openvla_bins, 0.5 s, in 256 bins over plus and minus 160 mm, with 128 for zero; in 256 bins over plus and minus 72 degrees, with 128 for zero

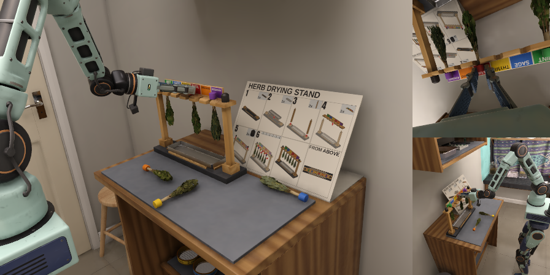R -63 -158 1100, 84 1 53, -51 -26 82, 21. Base. Camera 529, -10 -93 -36

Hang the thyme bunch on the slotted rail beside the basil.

111 131 115 126 131 132 63 128 128 128
